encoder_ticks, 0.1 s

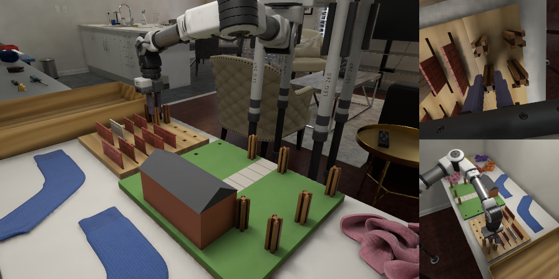R joints -17 104 102 114 82 74 0, 593 -279 82, 0 0 -100, -100 9 0, 17. Torso joints 602. Base. Camera 1141 483 406, -67 -60 -43, -67 74 0
1854,3227,3205,3347,2978,2887,2053,17,602,0,0,2048

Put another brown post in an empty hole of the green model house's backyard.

1852,3232,3198,3348,2972,2891,2054,0,602,0,0,2048
